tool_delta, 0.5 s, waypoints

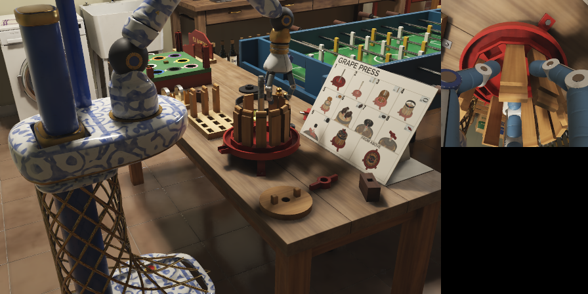R 158 540 1428, -8 99 -9, 47 -4 -88, 40, tips 0 -27 146, 24 14 147, -25 14 147. Base. Camera 707, -2 45 89, 100 4 0

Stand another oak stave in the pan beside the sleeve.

R487466447497503467501t500500500i500500500m500500500 B500500500
